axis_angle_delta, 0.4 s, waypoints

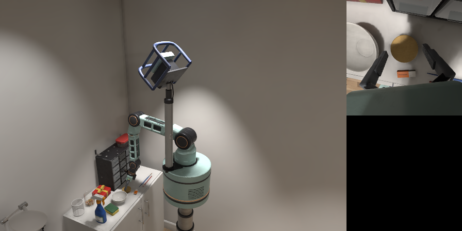R 347 385 856, 14 33 -93, 91 -41 -1, 80. Camera -1302 590 2107, 87 -33 -36, -35 -94 0

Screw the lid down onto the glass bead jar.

position: -0.2 0.3 -3.1
